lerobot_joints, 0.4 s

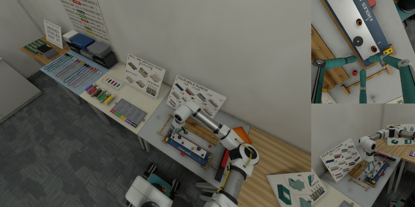R joints 87 14 -85 94 -97 94 139, 461 90 106, 1 0 -100, -49 87 -1, 32, tips 0 -23 200, 19 11 200, -19 11 200. Torso joints 312. Base. Camera 94 33 1043, 45 29 -85, 54 -84 0
{"j1.pos": 87.2, "j2.pos": 14.0, "j3.pos": -84.9, "j4.pos": 93.5, "j5.pos": -97.3, "j6.pos": 93.7, "j7.pos": 139.5, "grip.pos": 18, "thumb_x.pos": 0.0, "thumb_y.pos": -22.7, "thumb_z.pos": 199.9, "index_x.pos": 19.2, "index_y.pos": 10.9, "index_z.pos": 199.6, "middle_x.pos": -19.3, "middle_y.pos": 11.0, "middle_z.pos": 199.8, "t1.pos": 311.9, "forward.pos": 0.0, "left.pos": 0.0, "turn_left.pos": 0.0}

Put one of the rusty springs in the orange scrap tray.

{"j1.pos": 84.0, "j2.pos": 15.4, "j3.pos": -87.0, "j4.pos": 99.7, "j5.pos": -99.6, "j6.pos": 92.1, "j7.pos": 144.4, "grip.pos": 18, "thumb_x.pos": 0.0, "thumb_y.pos": -22.6, "thumb_z.pos": 199.9, "index_x.pos": 19.3, "index_y.pos": 10.8, "index_z.pos": 199.6, "middle_x.pos": -19.2, "middle_y.pos": 10.9, "middle_z.pos": 199.9, "t1.pos": 311.9, "forward.pos": -0.1, "left.pos": 0.0, "turn_left.pos": 0.0}
